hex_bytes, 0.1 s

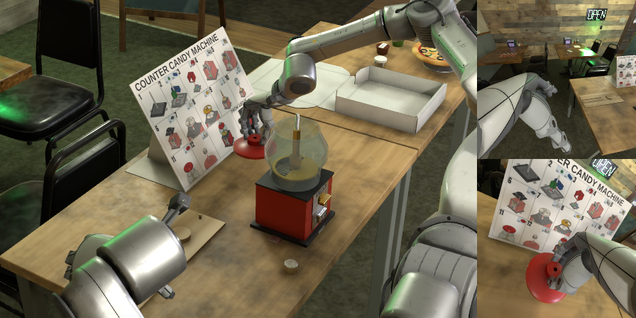R 40 997 1665, -8 99 -7, -68 0 73, 32, tips 15 28 134, 25 75 135, 6 76 135, -11 71 131. L -154 700 798, 22 84 50, 91 0 -40, 104, tips 9 10 133, 25 -112 135, 6 -113 135, -11 -113 131. Base. Camera 1092, 0 54 84, 100 0 0

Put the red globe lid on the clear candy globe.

8047FD7F5800800800D54800800800800800800800800800800800800800800800800800800000800800800800800800800800800800800800800800800
